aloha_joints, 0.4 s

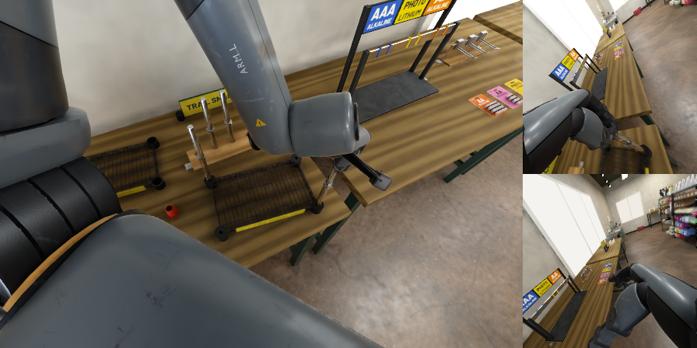R joints -9 41 47 131 -115 76 -114, 464 -349 410, 59 61 -53, 72 -70 0, 96, tips 17 -13 122, 29 106 123, 6 107 125, -18 107 121. L joints 148 40 -147 143 33 -33 144, 426 13 240, 2 -1 -100, -98 22 -2, 0, tips 17 -41 123, 24 -51 123, 6 -64 124, -13 -40 62. Torso joints 753. Base. Camera 108 27 644, 47 25 -85, 47 -88 0
[2.578, 0.704, -2.560, 2.501, 0.575, -0.575, 2.509, 0.00, 0.017, -0.041, 0.123, 0.024, -0.051, 0.123, 0.006, -0.064, 0.124, -0.013, -0.040, 0.062, -0.158, 0.718, 0.821, 2.293, -2.002, 1.322, -1.989, 1.00, 0.017, -0.013, 0.122, 0.029, 0.106, 0.123, 0.006, 0.107, 0.125, -0.018, 0.107, 0.121, 0.753, 0.000, 0.000, 0.000]

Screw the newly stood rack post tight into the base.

[2.322, 1.071, -2.557, 2.359, 0.238, -0.104, 1.702, 0.00, 0.019, -0.062, 0.113, 0.023, -0.042, 0.119, 0.006, -0.052, 0.120, -0.013, -0.040, 0.058, -0.158, 0.718, 0.824, 2.288, -1.998, 1.322, -1.994, 1.00, 0.017, -0.013, 0.122, 0.029, 0.106, 0.124, 0.006, 0.107, 0.125, -0.018, 0.107, 0.121, 0.752, 0.000, 0.000, 0.000]
